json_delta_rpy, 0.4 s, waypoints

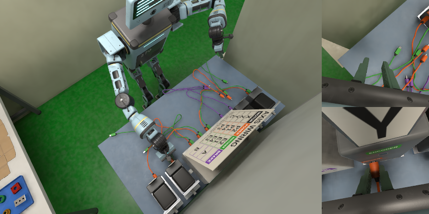R 749 -385 46, 49 1 -87, 0 -100 -1, 19. L 446 379 173, 35 24 -91, 58 -82 0, 31. Base. Camera 894 -493 1198, -37 23 -90, 64 76 -7

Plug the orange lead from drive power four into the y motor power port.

{"right": {"position": {"x": 7.5, "y": 1.2, "z": -2.4}, "rotation": {"roll": -0.2, "pitch": -1.0, "yaw": -0.1}, "grip": 0.00}, "left": {"position": {"x": 2.4, "y": -0.3, "z": -1.2}, "rotation": {"roll": 0.0, "pitch": 0.1, "yaw": 0.0}}, "base": {"forward": 0.3, "left": 0.0, "turn_left": 0.0}}
